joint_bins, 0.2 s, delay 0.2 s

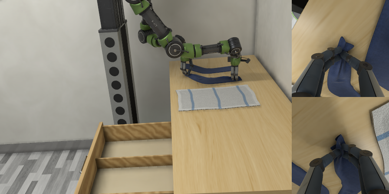R joints -14 24 67 36 -74 111, 612 -27 797, 0 0 -100, -22 -98 0, 0, tips 0 -7 145, 12 10 146, -12 9 146. L joints -47 -17 115 -41 -98 -93, 316 72 798, 0 0 -100, 69 72 0, 0, tips 0 9 145, 12 -5 147, -12 -4 147. Torso joints 637. Base. Camera 455 -1902 1597, -19 88 -43, 98 17 -10

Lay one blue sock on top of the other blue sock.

124 127 143 125 119 140 1 128 128 128 128 128 128 128 128 128 131 125 144 127 120 117 0 128 128 128 128 128 128 128 128 128 128 128 128 128
